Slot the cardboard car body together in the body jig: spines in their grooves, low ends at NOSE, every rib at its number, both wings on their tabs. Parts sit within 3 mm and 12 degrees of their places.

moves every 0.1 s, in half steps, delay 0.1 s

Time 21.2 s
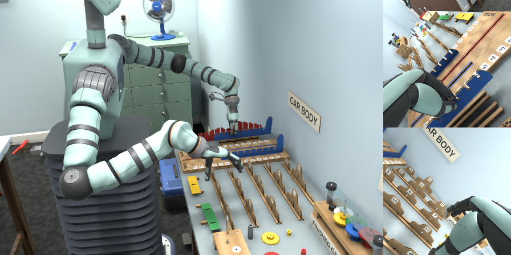C526 R516650481520598503597479515081t513490603i518589604m503590605e419630448 L535673595500600508484492598000t512465604i517454605m504453605e480615662

L504494448484502496500
L501496467490500496500
L500496486
hold
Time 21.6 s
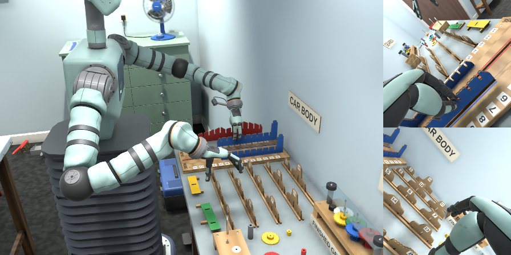C526 R516650481520598503597479515081t513490603i518589604m503590605e419630448 L537672582502600497485503599000t512466604i518454605m504453605e481619655

L497498503499500499500
L497498503
L497498503
L497506503499498504500
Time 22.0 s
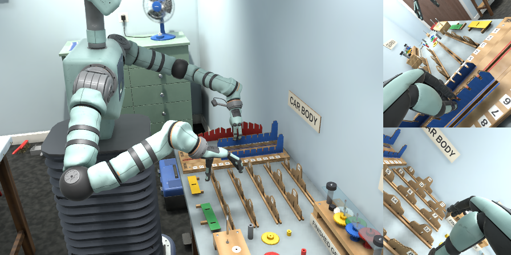C526 R516650481520598503597479515081t513490603i518589604m503590605e419630448 L537672582503600496485504599000t512466604i518454605m504453605e481619655

L496514501497498506500
L497512500499498504500
L499508501
L499508501
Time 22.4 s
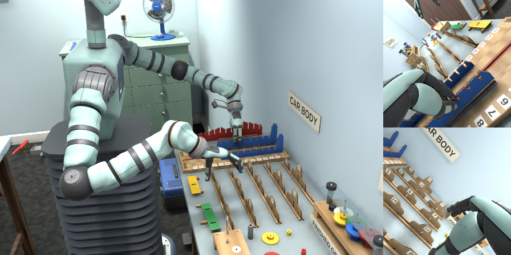C526 R516650481520598503597479515081t513490603i518589604m503590605e419630448 L536675582500600495484505599000t512466604i518454605m504453605e480621654

L499506501
L500504503
L503502503
L501504501499500499500
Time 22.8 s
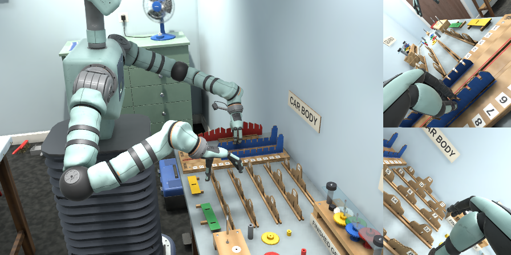C526 R516650481520598503597479515081t513490603i518589604m503590605e419630448 L537677582500600495483505598000t512466604i518454605m504453605e480622653

L496504501500500497500
L493504501501500496500
L492504500
L493502501500500497500
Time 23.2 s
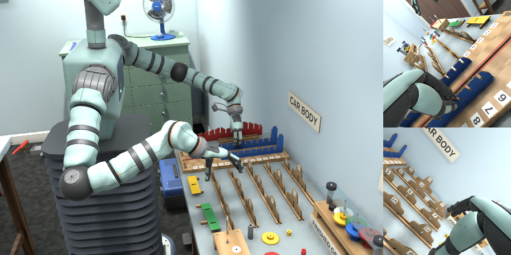C526 R516650481520598503597479515081t513490603i518589604m503590605e419630448 L537679582501600495483505598000t513466604i518454605m504453605e480623653

L496500501
L499500501
hold
L499498501
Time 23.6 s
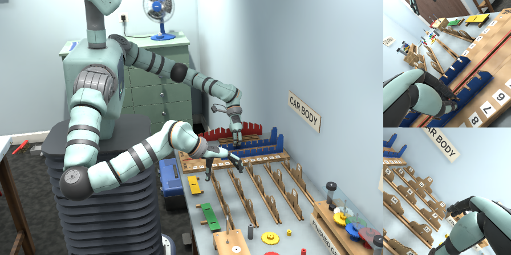C526 R516650481520598503597479515081t513490603i518589604m503590605e419630448 L537679582502600495483505598000t512465604i518454605m504453605e479623653

hold
hold
Lt501495498i499504498m500502499
Lt499500500i500501500m500501500
Lt500501500i500499500m500499500
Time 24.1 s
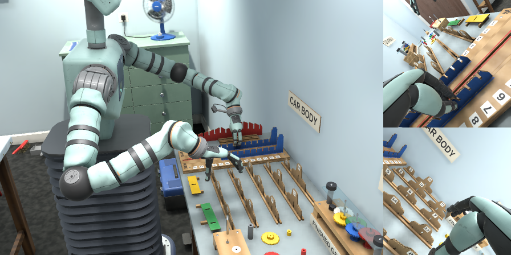C526 R516650481520598503597479515081t513490603i518589604m503590605e419630448 L537679582502600495483505598000t512466604i518454605m504453605e479623653

Lt500501500i500498500m500498500
Lt500502500i500497500m500497500
Lt500502500i500497500m500497500
Lt500504500i500496500m500497500
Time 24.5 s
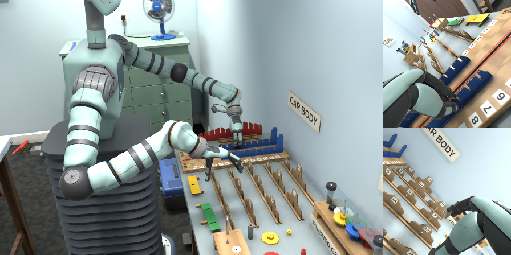C526 R516650481520598503597479515081t513490603i518589604m503590605e419630448 L537680582502600496483505598005t512468605i518451606m504451605e479623653

L497492503t500504500i500498500
L497474506
L496456513t501502500
L493460544501500501500
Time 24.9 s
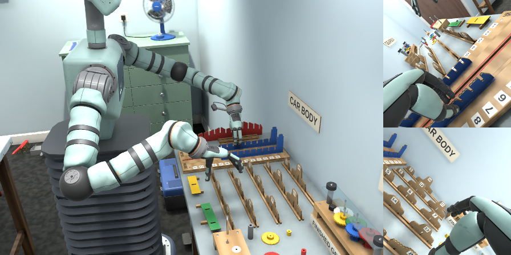C526 R516650481520598503597479515081t513490603i518589604m503590605e419630448 L537676582502600496483505598011t512472605i518448606m504448605e480622654

L488472575503500503500e488476558
L485482592504502501500
L486488593504502501500
L486492582503502503500
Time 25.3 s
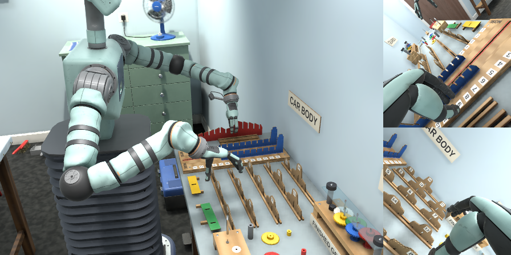C526 R516650481520598503597479515081t513490603i518589604m503590605e419630448 L534671599502600498484502599012t513473605i518448606m504448605e477617666

L488496569503502503500
L490500550
L494500531501500501500
L497500517
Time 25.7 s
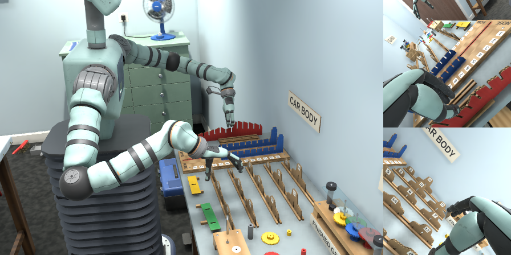C526 R516650481520598503597479515081t513490603i518589604m503590605e419630448 L532671612500600499485501599012t513473605i518448606m504448605e471616675

hold
hold
hold
hold
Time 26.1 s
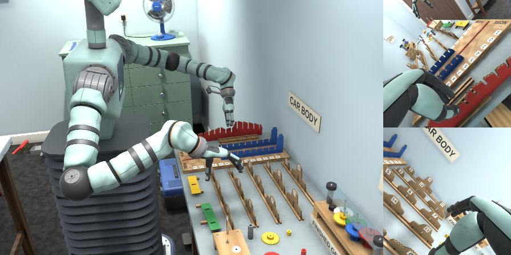C526 R516650481520598503597479515081t513490603i518589604m503590605e419630448 L532671613500600500485500599012t513473605i518448606m504448605e471616676

hold
hold
hold
Rt500504501i500497501m500496500 L497512497
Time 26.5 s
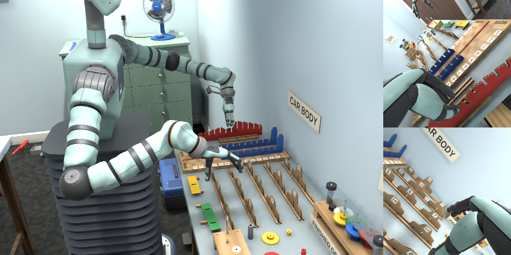C526 R516650481520598503597479515081t513490603i518589604m503590605e419630448 L532671613500600500485500599012t513473605i518448606m504448605e471616676

Rt500509501i500491501m500490500 L499526496
Rt500511501i500489501m500488500 L500526497
Rt500513500i500488500m500488500 L499522499t500497500i500504500m500503500
Rt500511500i500490500m500488500 Lt500495500i500506500m500505500
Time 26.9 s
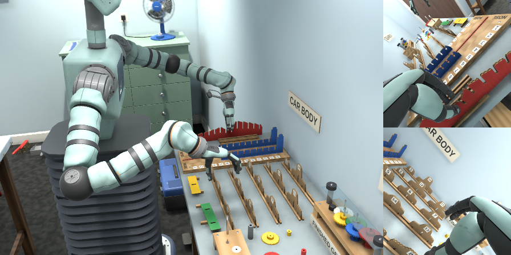C526 R516650481520598503597479515067t513500605i518579606m503579605e419630448 L532676612500600500485500599012t513473605i518449606m504448605e471618674

Rt500511500i500489500m500488500 L497500503t500495500i500506500m500505500
Rt500513500i500489500m500488500 Lt500495500i500507500m500505500
Rt500512500i500489500m500488500 Lt500495500m500505500
Rt500510500i500488500m500488500 Lt500498499i499503499m500501500
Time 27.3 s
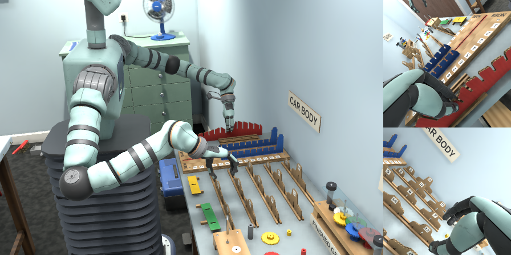C526 R516650481520598503597479515038t513514605i518565606m504564605e419630448 L532677613500600500485500599002t513469605i518455606m504454606e470619674

Rt500510500m500492500 Lt500493498i499505498m500501499
Rt500503500i500493500m500495500 Lt501489496i499507497m500502498
Rt500504500m500497500 L496496499t501488495
Rt500501499i500497499 L480480494t501487495i499508497m500504498
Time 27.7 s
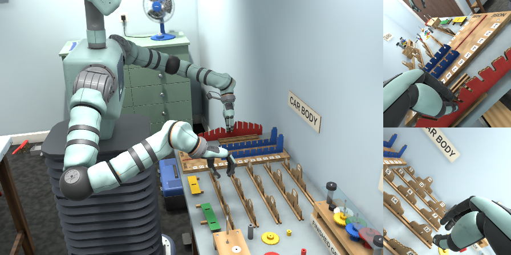C526 R516650481520598503597479515019t513523605i518554606m504554605e419630448 L532677613500600500485500599000t513468605i518456606m503455605e470619674

Rt500507498i500495498m500497499 L466462486t501488496i499509497
Rt500501500i500499500m500499500 L473456456
Rt500504499i500498499m500499499 L488456427497500500500
Rt501506498i500496499m500498499 L502460409
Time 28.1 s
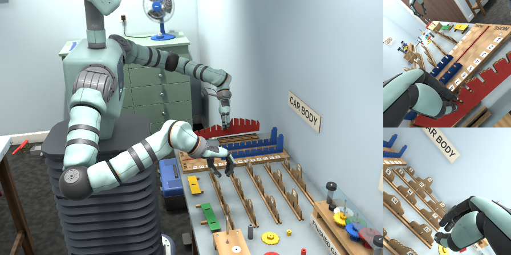C526 R516649481520598503597479515012t513527604i518551605m504552605e419630448 L527670605500600500485500599000t513467605i518456606m503455605e470616676

Rt500500501i500502500m500501500 L511464404497500500500
Ri500503501m500501501 L514470401496500499500
L512478405496500499500
L518500425496500499500
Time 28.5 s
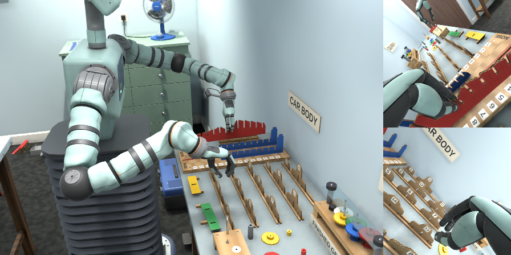C526 R516650481520598503597479515012t513527605i518551605m504552605e419630448 L530663584500600498485502599000t513467605i518456606m503455605e479614664

L525520449
L524526473
L520522491
L511512500
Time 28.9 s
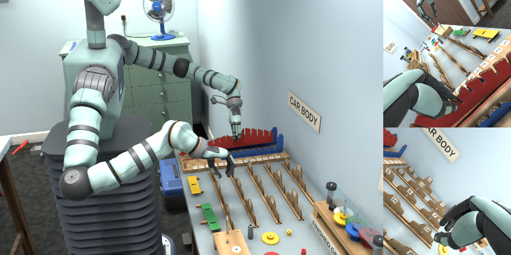C526 R516650481520598503597479515013t513527605i518552605m504552605e419630448 L535668573500600496485504599000t513467605i518456606m503455605e483617651

hold
hold
hold
L501502501497498503500
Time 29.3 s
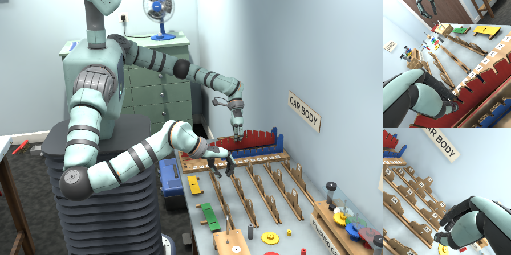C526 R516650481520598503597479515013t513527605i518552605m504552605e419630448 L537669573501600496485504599000t513467605i518456606m503455605e484618649

L504508501493496507500
L504508501493496507500
L503506503496496504500
L500506503496498501500
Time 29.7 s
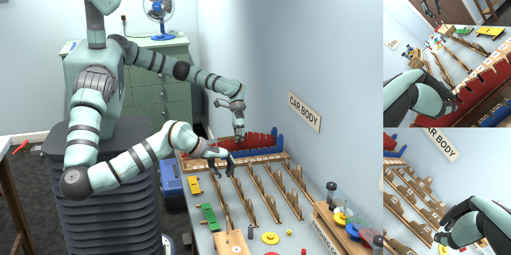C526 R516650481520598503597479515013t513527605i518552605m504552605e419630448 L538671573497600492482507598000t513467605i518456606m503455605e483619647

L499506501
L499506501500500500500
L499506501
L500504503
